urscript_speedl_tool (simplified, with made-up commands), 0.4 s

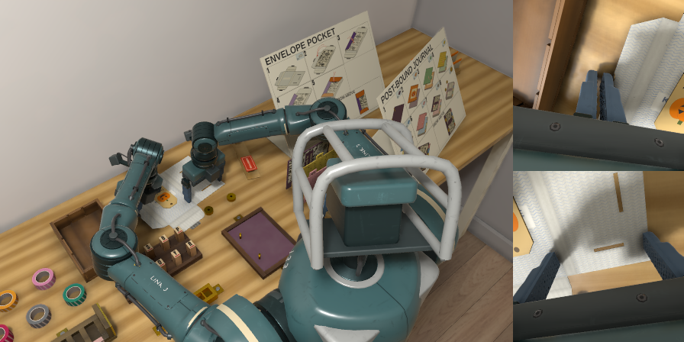R -150 995 888, -10 99 10, 70 0 71, 102. L -327 989 788, -33 93 -15, 62 33 71, 6. Base. Camera 1010, 0 72 69, 100 0 0

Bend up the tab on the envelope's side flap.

right: speedl(in_tool([0.000, 0.000, 0.000, 0.00, 0.00, 0.00]), a=5)
right: rq_move(19)
left: speedl(in_tool([0.002, -0.024, 0.000, -0.64, 0.00, 0.01]), a=5)
left: rq_move(236)
set_base([0.000, 0.000, 0.000])
